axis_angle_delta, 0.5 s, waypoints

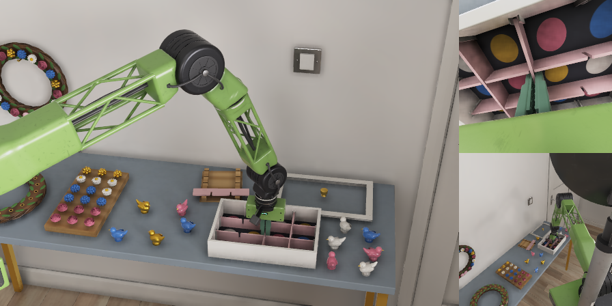R 934 -184 20, 0 0 -100, -58 81 0, 3. Base. Camera -164 -1198 1339, 57 60 -56, 72 -69 -2

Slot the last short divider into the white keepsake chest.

position: 0.0 0.0 0.5; gripper: 1.8
base: 0.0 0.0 0.0
